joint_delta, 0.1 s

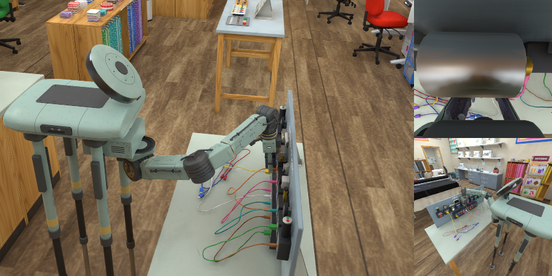R joints 39 113 -75 87 106 -99 51, 772 75 213, 16 0 -99, 1 -100 0, 24. Torso joints 582. Base. Camera 672 -1475 1259, -10 85 -52, 99 13 3

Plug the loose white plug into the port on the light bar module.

R519503518535510495521500 B500500500
